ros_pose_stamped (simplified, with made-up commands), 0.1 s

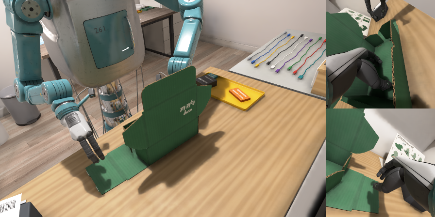R 451 -319 79, 36 8 -93, 88 -35 31, 22, tips 15 28 124, 21 65 125, 4 65 125. L 491 -70 17, 1 0 -100, -38 92 0, 64, tips 15 -7 125, 21 -87 125, 4 -85 125. Base. Camera 901 -465 537, -59 54 -60, 72 69 -8
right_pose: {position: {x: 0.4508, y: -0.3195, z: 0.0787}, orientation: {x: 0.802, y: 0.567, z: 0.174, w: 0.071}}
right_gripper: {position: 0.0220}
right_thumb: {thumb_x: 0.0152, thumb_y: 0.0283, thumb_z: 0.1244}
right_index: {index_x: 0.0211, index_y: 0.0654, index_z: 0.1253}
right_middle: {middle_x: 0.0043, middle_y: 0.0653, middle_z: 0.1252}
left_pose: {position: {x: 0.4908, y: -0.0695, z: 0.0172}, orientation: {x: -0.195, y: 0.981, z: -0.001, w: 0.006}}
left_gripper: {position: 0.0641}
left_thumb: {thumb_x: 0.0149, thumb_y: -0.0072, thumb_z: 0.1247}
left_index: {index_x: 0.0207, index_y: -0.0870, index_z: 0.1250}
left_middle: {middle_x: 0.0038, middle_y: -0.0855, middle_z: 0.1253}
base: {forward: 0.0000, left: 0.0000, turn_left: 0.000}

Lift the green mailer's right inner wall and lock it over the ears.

right_pose: {position: {x: 0.4523, y: -0.3194, z: 0.0777}, orientation: {x: 0.802, y: 0.567, z: 0.174, w: 0.070}}
right_gripper: {position: 0.0222}
right_thumb: {thumb_x: 0.0154, thumb_y: 0.0288, thumb_z: 0.1244}
right_index: {index_x: 0.0210, index_y: 0.0651, index_z: 0.1253}
right_middle: {middle_x: 0.0044, middle_y: 0.0650, middle_z: 0.1252}
left_pose: {position: {x: 0.4882, y: -0.0691, z: 0.0043}, orientation: {x: -0.195, y: 0.981, z: -0.001, w: 0.002}}
left_gripper: {position: 0.0491}
left_thumb: {thumb_x: 0.0180, thumb_y: -0.0151, thumb_z: 0.1252}
left_index: {index_x: 0.0208, index_y: -0.0862, index_z: 0.1251}
left_middle: {middle_x: 0.0033, middle_y: -0.0911, middle_z: 0.1269}
